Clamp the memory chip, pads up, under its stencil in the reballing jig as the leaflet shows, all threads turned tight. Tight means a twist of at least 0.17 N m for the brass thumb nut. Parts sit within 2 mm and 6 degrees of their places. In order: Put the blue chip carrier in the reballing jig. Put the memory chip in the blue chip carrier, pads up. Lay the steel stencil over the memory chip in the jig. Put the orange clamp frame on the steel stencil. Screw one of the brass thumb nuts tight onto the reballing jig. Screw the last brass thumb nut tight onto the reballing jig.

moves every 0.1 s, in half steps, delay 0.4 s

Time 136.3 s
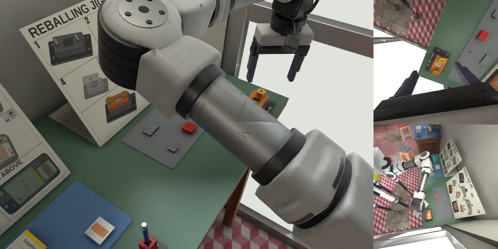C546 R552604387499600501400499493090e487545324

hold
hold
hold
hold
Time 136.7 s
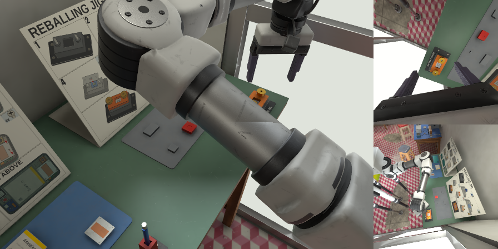C546 R552604387499600501400499493090e487545324

done
